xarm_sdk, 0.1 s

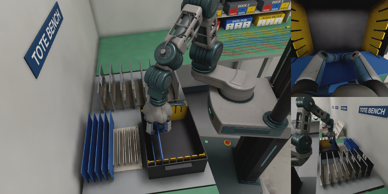R 403 230 124, 4 5 -100, 52 85 6, 4, tips 0 -11 156, 11 0 156, 0 12 156, -12 0 156. Base. Camera 346 710 795, 13 -70 -70, -99 -12 -7
arm.set_servo_cartesian([403.1, 230.3, 123.9, 176.4, 0.5, 148.6])
arm.set_gripper_position(23)
arm.move_thumb(0.0, -11.2, 155.6)
arm.move_index(11.0, 0.0, 156.2)
arm.move_middle(0.0, 12.0, 156.3)
arm.move_ring(-11.8, 0.0, 155.8)
base.move(0.0, 0.0, 0.0)

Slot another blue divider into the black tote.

arm.set_servo_cartesian([403.1, 230.3, 123.5, 176.4, 0.6, 148.7])
arm.set_gripper_position(0)
arm.move_thumb(0.0, -4.9, 152.1)
arm.move_index(-2.4, 0.0, 149.1)
arm.move_middle(0.0, -1.5, 149.0)
arm.move_ring(0.2, 0.0, 148.8)
base.move(-0.1, 0.0, 0.0)
